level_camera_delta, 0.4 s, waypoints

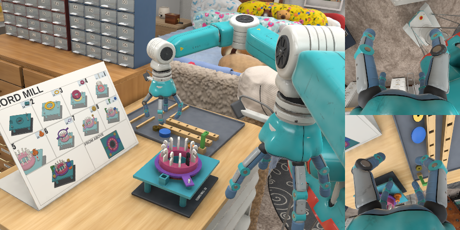R -1 523 1060, 8 100 1, 99 -8 -14, 81, tips 0 -53 123, 42 0 123, 0 42 123, -42 0 123. L 177 335 439, 0 100 0, -9 0 100, 126, tips 0 73 123, 73 0 123, 0 -73 123, -73 0 123. Base. Camera 1380, 2 44 90, 100 -5 0

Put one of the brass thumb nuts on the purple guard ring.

R477546596502498495469t500517500i482500500m500483500r518500500 L500500500 B500500500
